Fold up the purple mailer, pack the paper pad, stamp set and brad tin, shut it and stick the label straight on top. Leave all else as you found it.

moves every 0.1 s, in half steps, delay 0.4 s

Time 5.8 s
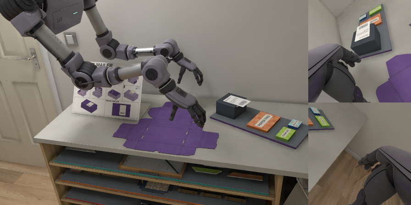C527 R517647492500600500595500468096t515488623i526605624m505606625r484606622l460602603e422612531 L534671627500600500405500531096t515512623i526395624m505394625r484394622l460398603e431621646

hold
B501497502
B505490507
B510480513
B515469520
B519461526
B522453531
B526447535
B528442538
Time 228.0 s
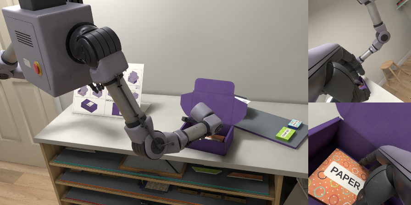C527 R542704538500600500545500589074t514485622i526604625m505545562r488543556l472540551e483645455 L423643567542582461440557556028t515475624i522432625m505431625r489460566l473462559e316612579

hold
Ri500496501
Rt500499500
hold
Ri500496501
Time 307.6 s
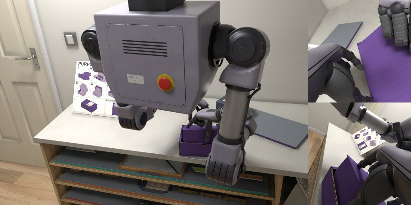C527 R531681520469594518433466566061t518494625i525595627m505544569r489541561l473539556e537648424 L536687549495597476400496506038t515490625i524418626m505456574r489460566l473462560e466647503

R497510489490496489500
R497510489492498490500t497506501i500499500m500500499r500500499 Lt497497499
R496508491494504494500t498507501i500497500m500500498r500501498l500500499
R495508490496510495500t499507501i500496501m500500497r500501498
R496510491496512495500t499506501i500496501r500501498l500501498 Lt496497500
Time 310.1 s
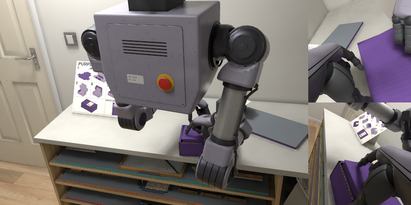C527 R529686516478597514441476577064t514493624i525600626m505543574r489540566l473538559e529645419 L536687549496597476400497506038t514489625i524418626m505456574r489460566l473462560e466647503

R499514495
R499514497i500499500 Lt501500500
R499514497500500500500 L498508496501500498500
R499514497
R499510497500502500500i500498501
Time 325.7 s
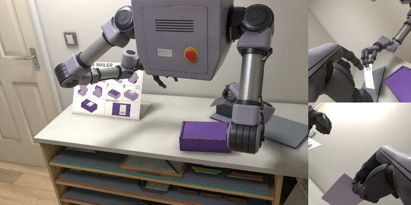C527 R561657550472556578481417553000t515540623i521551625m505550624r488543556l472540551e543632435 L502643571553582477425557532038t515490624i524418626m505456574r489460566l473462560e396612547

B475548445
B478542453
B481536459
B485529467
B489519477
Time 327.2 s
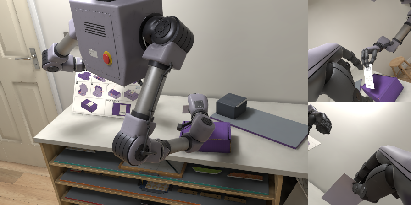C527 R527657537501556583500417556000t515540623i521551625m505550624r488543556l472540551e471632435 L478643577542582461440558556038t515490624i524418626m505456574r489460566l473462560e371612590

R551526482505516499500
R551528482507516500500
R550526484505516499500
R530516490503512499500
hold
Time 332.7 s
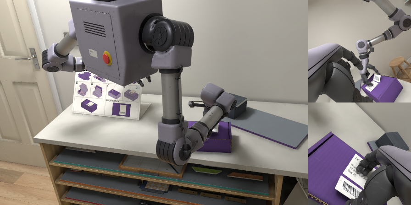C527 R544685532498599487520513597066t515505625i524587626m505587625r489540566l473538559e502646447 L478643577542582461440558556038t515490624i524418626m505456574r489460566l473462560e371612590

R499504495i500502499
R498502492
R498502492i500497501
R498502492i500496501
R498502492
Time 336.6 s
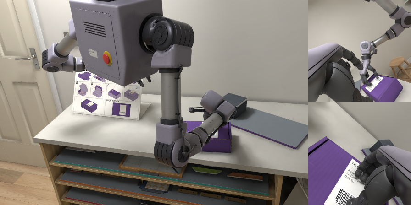C527 R545687535501600503520497598030t514519623i522566624m505562622r489540564l473538558e501644442 L478643577542582461440558556038t515490624i524418626m505456574r489460566l473462560e371612590

Ri502524506
R499500502500500500500t499484504i502520504m500505502
Rt499486502i502518502
Rt499490502
Rt499493501i500499500m500499500
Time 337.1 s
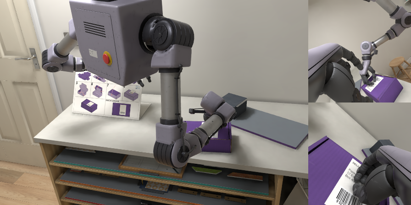C527 R545687536501600505520495598013t516536621i522562623m505566624r489540565l473538558e500644442 L478643577542582461440558556038t515490624i524418626m505456574r489460566l473462560e371612590

Ri499490500
R499508495i499489499
Ri499492499
R498514492
R495524490497500501500t499495501 L499500497
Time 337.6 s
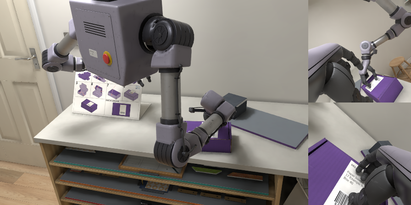C527 R545686537501600505520495598039t515522625i523581627m505571626r489540566l473538559e500644442 L478643577542582461440558556038t515490624i524418626m505456574r489460566l473462560e371612590

R496526488
R495526490
hold
hold
hold
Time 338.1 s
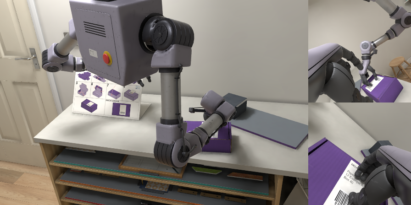C527 R545687536501600504520495598031t515524624i523570626m505570626r489540566l473538559e500644442 L478643577542582461440558556038t515490624i524418626m505456574r489460566l473462560e371612590

hold
Rt498492501
hold
Ri500500499m500500499
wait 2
Rt499491502m500500501
Rt499490502i500500501
hold
Rt499490502
Rt499490502m500501500
Rt499489502
L497500498
hold
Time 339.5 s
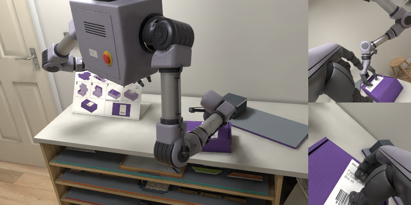C527 R545687536501600504520496598030t515525624i523570626m505570625r489540566l473538559e500644442 L478643577542582461440558556038t515490624i524418626m505456574r489460566l473462560e371612590

hold
Rt499488501
hold
R496518491500498500500
R497496489i500501500
R501470487504496498500t499488502
R510444483511492497500t500497501
R520434479514488499500t501507499
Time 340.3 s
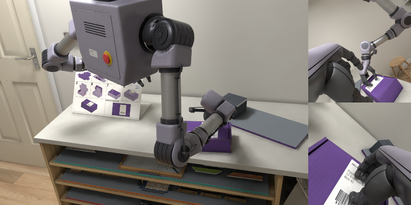C527 R545687536500600504520496598031t515524624i523570625m505570625r489540566l473538559e501644442 L478643577542582461440558556038t515490624i524418626m505456574r489460566l473462560e370612590

R528428473519484500500t501509499
R531428468523482497500t500507499
R532430463523478497500
R531438465522480499500
R521464480514490499500
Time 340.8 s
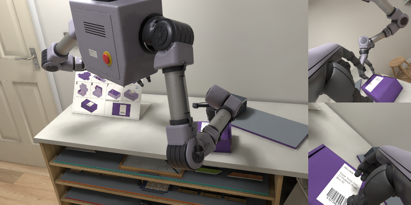C527 R548673531501599513511487599036t515520625i523571625m505571625r489540566l473538559e516637429 L478643577542582461440558556038t515490624i524418626m505456574r489460566l473462560e370612590

R506490494
hold
hold
R511484486503492499500t500499500i500502500m500502500
R518470474507484500500t500495500i500505500m500505500
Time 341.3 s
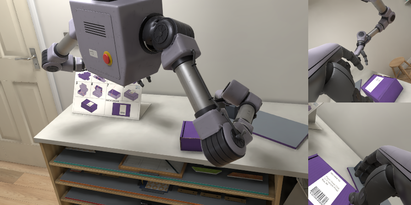C527 R554660525499596527499473596033t515523625i523571625m505571625r489540566l473538559e533621413 L478643576542582461440558556038t515490624i524418626m505456574r489460566l473462560e370612590

R527464467509480501500t500492500i501508500m500508500
R524464468511480502500t500490500i501510500m500510500
R523462470511482502500t500489500i501510500m500511500
R523464470509482501500t500488500i501511500m500511500
R518482483t500488500i501511500m500511500
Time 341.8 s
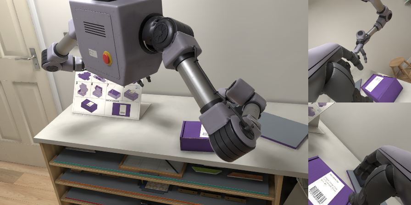C527 R557655521496595531490469594042t515518625i523576626m505576625r489540566l473538559e541610408 L478643577542582461440558556038t515490624i524418626m505456574r489460566l473462560e370612590

R508496495t500490500i501510500m500510500
Rm500506500
Ri500502500
hold
hold
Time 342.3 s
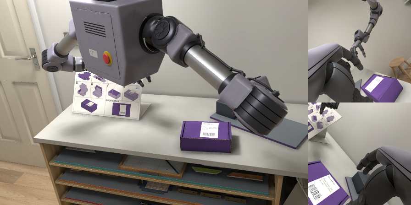C527 R562648516492593536480463591078t514500625i525594626m505593625r489540566l473538559e552592404 L478643577542582461440558556038t515490624i524418626m505456574r489460566l473462560e370612590

hold
hold
hold
hold
hold
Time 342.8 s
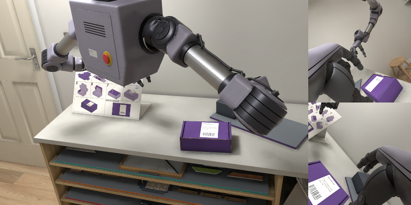C527 R562648516492593536480463591083t514498625i525596626m505596625r489540566l473538559e552591404 L478643577542582461440558556038t515490624i524418626m505456574r489460566l473462560e370612590

hold
hold
hold
hold
hold
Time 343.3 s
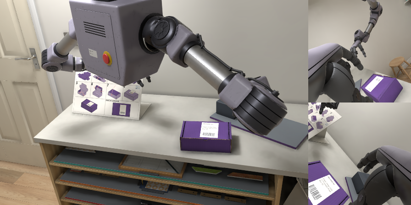C527 R562648516492593536480463591083t514498625i525596626m505596625r489540566l473538559e552591404 L478643577542582461440558556038t515490624i524418626m505456574r489460566l473462560e370612590

done
